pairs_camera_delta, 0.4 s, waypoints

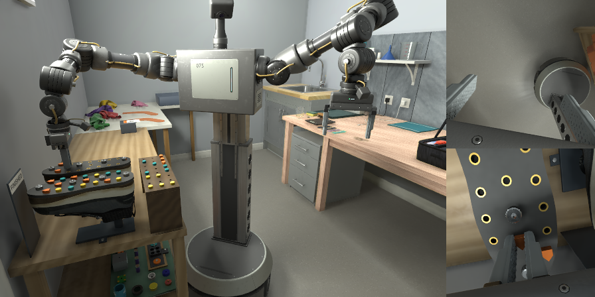R -545 54 944, 1 94 34, 37 31 -88, 12. L 376 -49 825, 1 94 34, -95 -10 31, 110. Base. Camera 569, -1 -94 -34

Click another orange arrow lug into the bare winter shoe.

R: position x=+0 y=+16 z=+6 rotation rx=-0.1 ry=+0.0 rz=+0.0 grip=-12 | L: position x=+0 y=+0 z=+0 | base forward=+0 left=+0 turn_left=+0.0
